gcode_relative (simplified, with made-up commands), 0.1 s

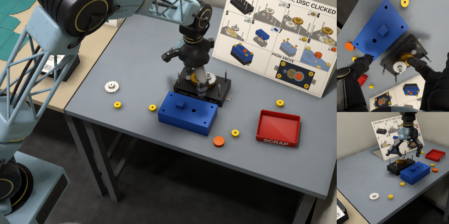R 651 -306 137, 0 0 -100, 73 68 0, 85, tips 0 -62 176, 30 124 157, 0 46 176, -30 121 160. Base. Camera -259 -683 1291, 52 28 -80, 39 -92 -6

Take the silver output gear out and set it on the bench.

G91 G1 X6.5 Y-2.7 Z0.2 A-0.1 B-0.1 C-4.4 S67.5
M100 (thumb) 0.0 2.8 0.1
M100 (middle) 0.0 -3.3 -4.3
